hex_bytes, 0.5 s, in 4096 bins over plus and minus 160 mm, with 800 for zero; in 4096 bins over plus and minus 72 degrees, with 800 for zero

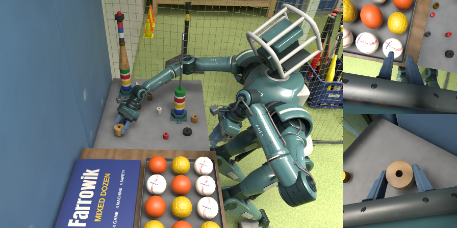R -236 989 1009, -48 71 -51, -73 0 68, 51. L 170 736 705, -42 91 1, 1 0 100, 24. Base. Camera 1030, 2 66 75, 100 -2 0

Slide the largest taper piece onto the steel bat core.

AD97E43648048017FB9F9800800800800800800C70800800800
